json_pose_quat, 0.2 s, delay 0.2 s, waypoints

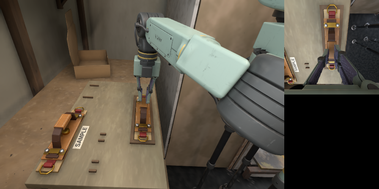R 566 -137 118, 0 0 -100, -98 19 0, 15. Base. Camera 684 340 436, -19 -82 -53, -98 19 6
{"arm": {"position": [0.566, -0.137, 0.118], "rotation": [0.002, -0.635, 0.773, -0.001], "gripper": 0.015}, "base": [0.000, 0.000, 0.000]}

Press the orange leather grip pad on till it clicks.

{"arm": {"position": [0.566, -0.137, 0.112], "rotation": [0.004, -0.635, 0.773, -0.005], "gripper": 0.013}, "base": [0.001, 0.000, 0.000]}
